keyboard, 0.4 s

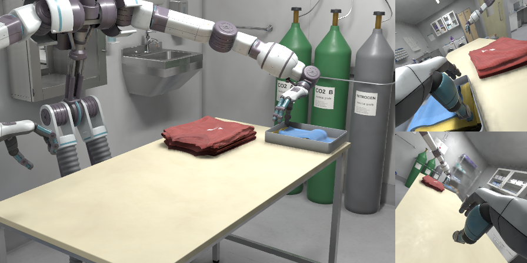R -488 580 1642, 44 87 23, 77 -50 41, 60, tips 21 18 153, 30 98 155, 6 98 155. L 377 682 2417, -29 93 -20, 47 32 82, 112, tips 21 8 153, 30 -124 155, 6 -124 155. Base. Camera 764, 0 29 96, 100 0 0

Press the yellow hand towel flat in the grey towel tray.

L> f7 x1
